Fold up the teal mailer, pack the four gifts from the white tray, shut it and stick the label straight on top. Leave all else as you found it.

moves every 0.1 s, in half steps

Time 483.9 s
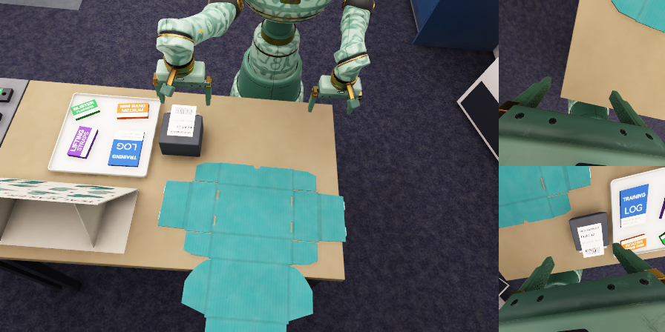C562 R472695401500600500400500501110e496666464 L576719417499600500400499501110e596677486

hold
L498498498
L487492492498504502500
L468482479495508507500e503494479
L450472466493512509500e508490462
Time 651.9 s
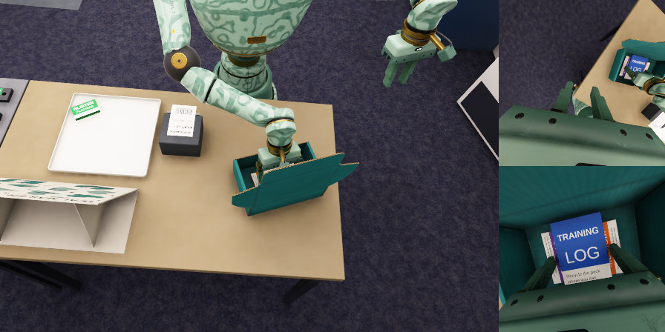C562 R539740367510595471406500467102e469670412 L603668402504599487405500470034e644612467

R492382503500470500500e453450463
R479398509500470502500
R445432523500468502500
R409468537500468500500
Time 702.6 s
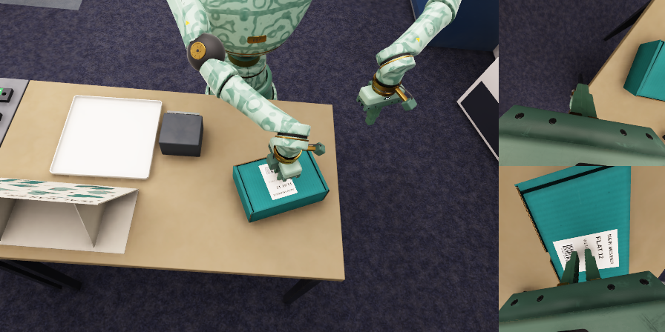C562 R537728365499600504533504406013e486660412 L602709400505599486405500468000e642643465

R504504489491502497500
R500508498
R500510502
R500512500
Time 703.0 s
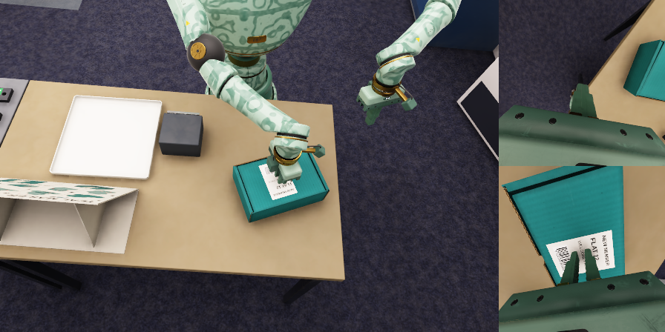C562 R537729363500600499532499405013e486661412 L602709400505599486405500468000e642643465

R500514500
R500518500
hold
hold
R500516502
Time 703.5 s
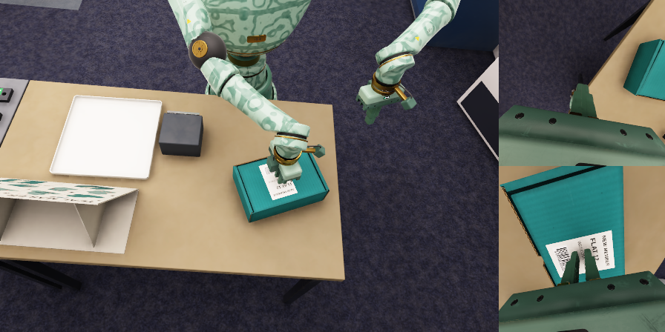C562 R537729362500600498532498405012e487660413 L602709400505599486405500468000e642643465

R500514502
R500512502
R500512502502500498540
R500512502502500498540
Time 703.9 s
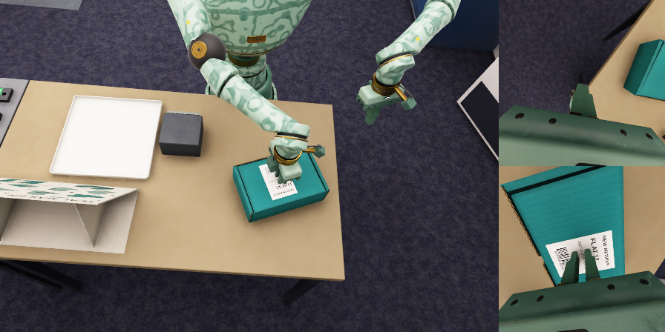C562 R537729363500600498532498405014e486661413 L602709400505599486405500468000e642643465

R500512500500500500540
R498512500502500502540
R496512501502500500537
hold
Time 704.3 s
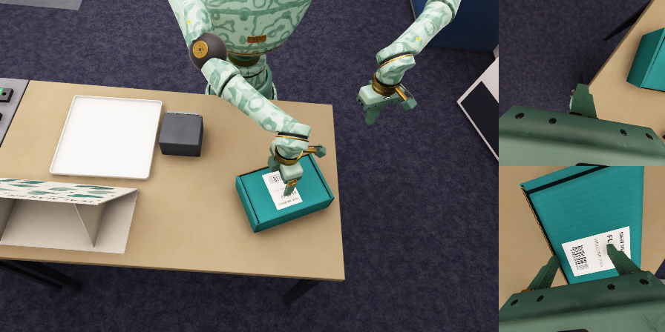C562 R538730362501600498532497405090e486661413 L602709400505599486405500468000e642643465

hold
hold
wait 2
R494498501502498502500
R496486499502496502488
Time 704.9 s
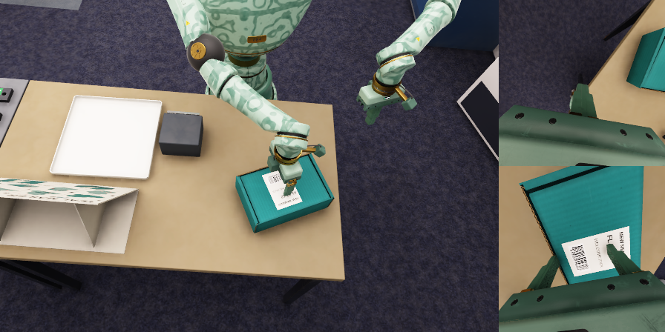C562 R538730362501600497533497405090e485662413 L602709400505599486405500468000e642643465

R506484485502496500500
R512492474
R513498478500498500500e593430523
Re568448521
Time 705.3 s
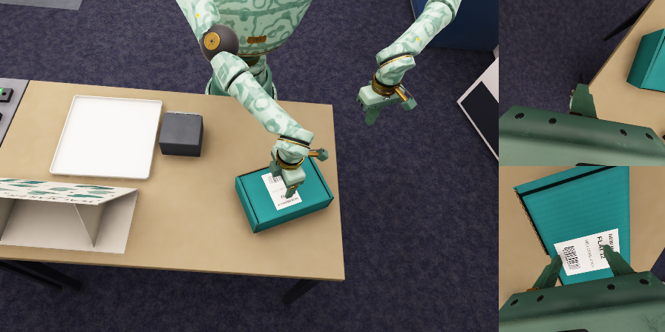C562 R539728358501600498534498406078e497652414 L602709400505599486405500468000e642643465

R500500500
hold
hold
hold
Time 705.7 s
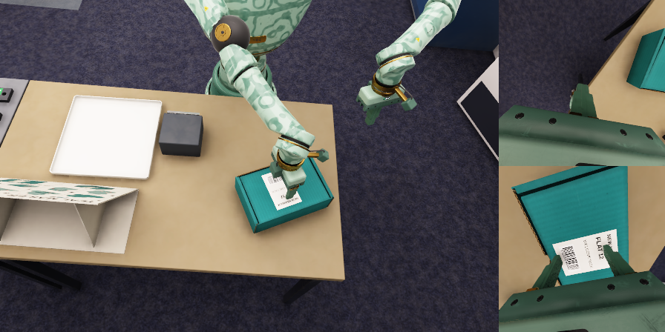C562 R539728358501600498535498406078e500650416 L602709400505599486405500468000e642643465

hold
hold
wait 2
R500500500
hold
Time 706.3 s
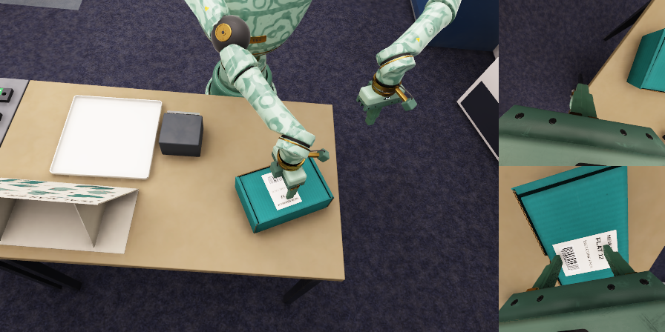C562 R539728358501600498535497406078e500650416 L602709400505599486405500468000e642643465

hold
R498498500
hold
R500500500498498500500
hold
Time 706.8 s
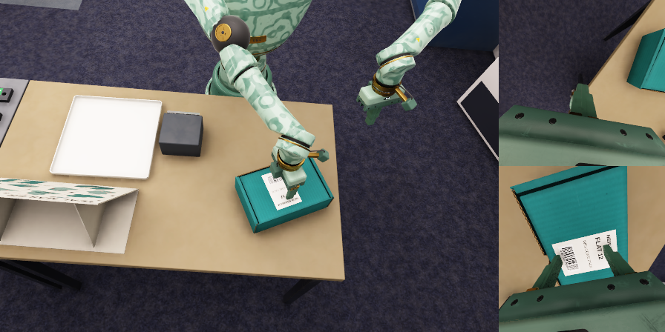C562 R539728357501600497535497406078e500650416 L602709400505599486405500468000e642643465

hold
hold
R498498500
Re496502499
hold
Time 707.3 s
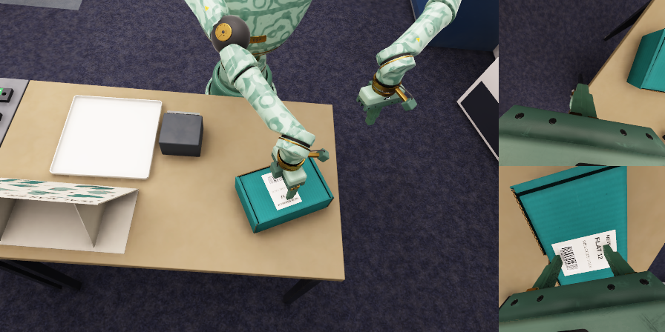C562 R539728357501600497535497407078e500650416 L602709400505599486405500468000e642643465

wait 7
R500500500
hold
hold
hold
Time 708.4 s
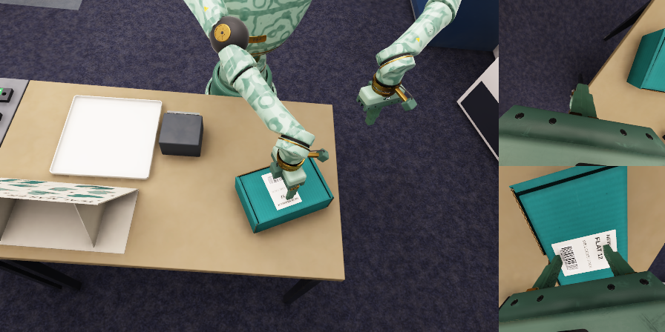C562 R539728357501600497535497407078e499650416 L602709400505599486405500468000e642643465

Re515490506 L500500500
Re526484508 L498504500
L500506500
Re511494504 L500504500
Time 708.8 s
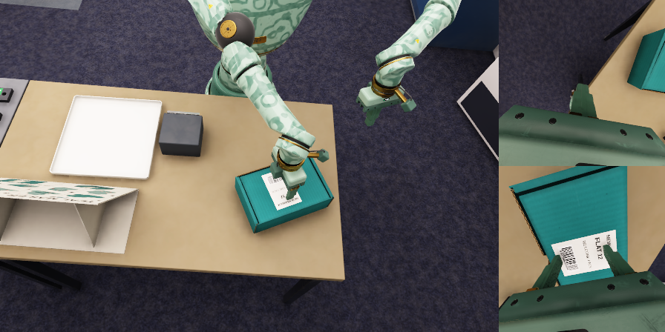C562 R539728357501600497535497407078e503648417 L602710400505599486405500468000e642644465

Re508498501
L498500502
hold
hold
hold
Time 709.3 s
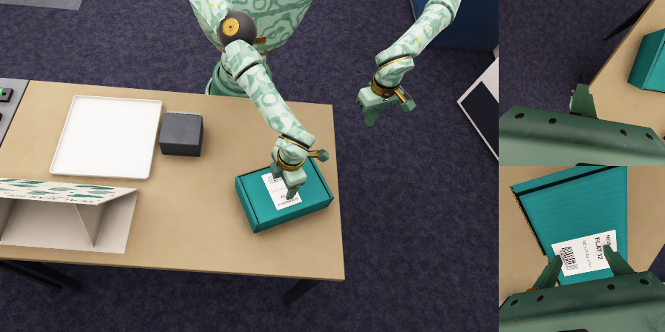C562 R539728357501600497535497407078e504648417 L602711400505599486405500468000e642644465

R498506502
R498512502
R500514502
R501512504
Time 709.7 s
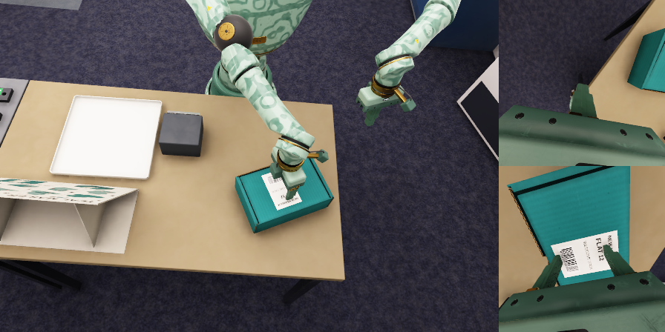C562 R539729357501600497535497407077e502650416 L602711400505599486405500468000e642644465

R499514504
R500514502
hold
hold
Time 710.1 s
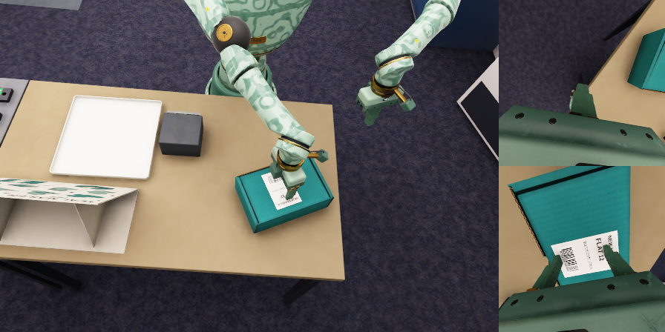C562 R539729358501600497536497407077e501651416 L602711400505599486405500468000e642644465

R500500502e452538481 L500500500500500500540
R498486502e429550473 L500500500500500500540
R496462511 L500498498500500500540
R494440527 L500496500500500500540
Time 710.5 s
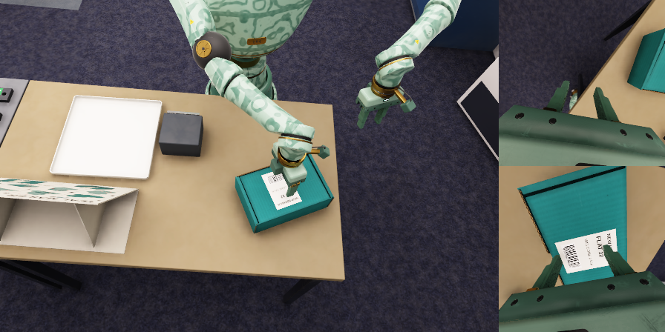C562 R539724360501600497536497407078e489658412 L602711400505599486405500468061e643645465

R490430540500500500512 L500498502500500500540
R485424559500500500500 L498500502500500500514
R484422576
R482422588
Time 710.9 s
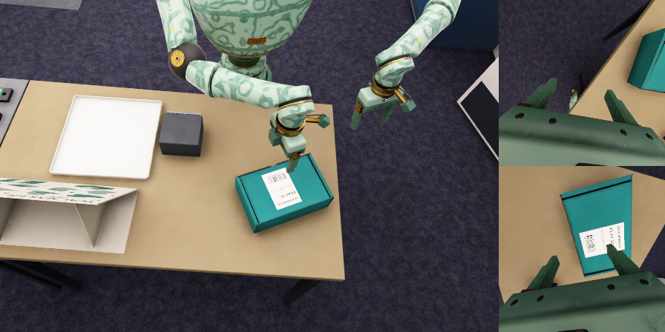C562 R537710371501600496536496407090e474665409 L602711400505599487405500468090e642645465

R483424594 L500498502
R483426594
R486434585
R490460552
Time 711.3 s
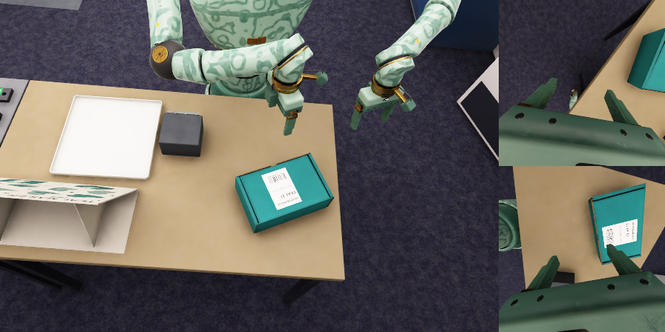C562 R533694391501600495536495407090e465660405 L602711400505599487405500468090e643644465

R495486519
hold
R500500500502500500500
hold
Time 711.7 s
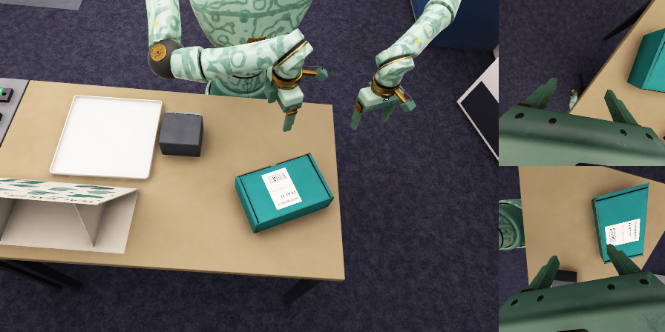C562 R533693392501600497536497407090e464659404 L602711400505599487405500468090e642645465

hold
hold
hold
hold
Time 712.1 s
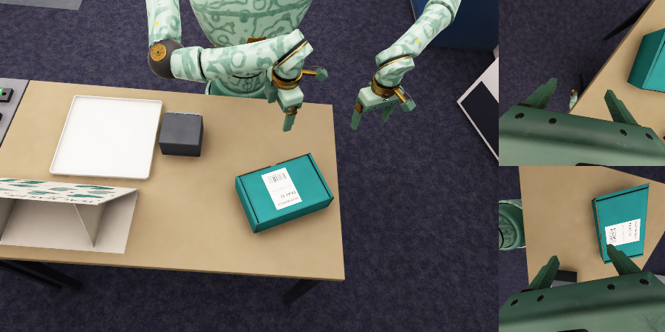C562 R533694392501600497536497407090e464659404 L602711400505599487405500468090e642644465

hold
hold
hold
hold
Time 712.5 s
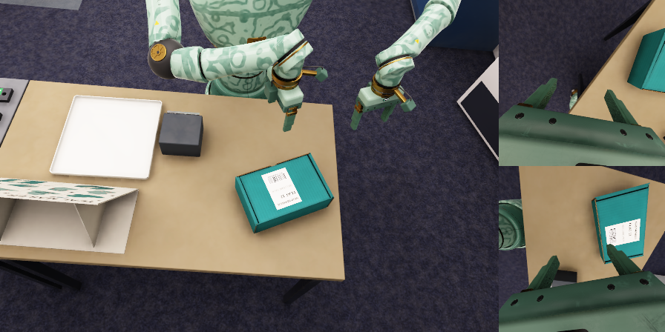C562 R533693392501600497536497407090e464659404 L602711400505599487405500468090e642644465

done
